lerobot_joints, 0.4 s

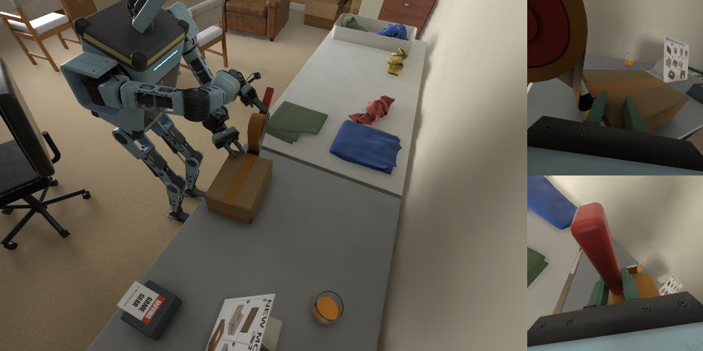R joints 108 -7 -102 85 19 -114 48, 571 31 221, 87 -43 -26, 0 -51 86, 22. L joints 51 2 -63 96 -27 -44 53, 517 -154 116, 82 -55 -17, -55 -83 2, 31. Torso joints 440. Base. Camera 836 -845 905, -18 60 -78, 95 32 3
{"right_j1.pos": 107.7, "right_j2.pos": -7.0, "right_j3.pos": -102.3, "right_j4.pos": 85.1, "right_j5.pos": 18.6, "right_j6.pos": -114.1, "right_j7.pos": 48.1, "right_grip.pos": 20, "left_j1.pos": 51.4, "left_j2.pos": 1.7, "left_j3.pos": -63.5, "left_j4.pos": 96.5, "left_j5.pos": -27.2, "left_j6.pos": -43.7, "left_j7.pos": 53.4, "left_grip.pos": 28, "t1.pos": 440.1, "forward.pos": 0.0, "left.pos": 0.0, "turn_left.pos": 0.0}

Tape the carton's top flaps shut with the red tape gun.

{"right_j1.pos": 105.2, "right_j2.pos": -6.7, "right_j3.pos": -104.8, "right_j4.pos": 83.8, "right_j5.pos": 16.7, "right_j6.pos": -113.4, "right_j7.pos": 48.5, "right_grip.pos": 0, "left_j1.pos": 51.6, "left_j2.pos": 1.8, "left_j3.pos": -63.7, "left_j4.pos": 95.7, "left_j5.pos": -25.9, "left_j6.pos": -44.3, "left_j7.pos": 53.1, "left_grip.pos": 28, "t1.pos": 439.8, "forward.pos": -0.1, "left.pos": 0.0, "turn_left.pos": 0.0}
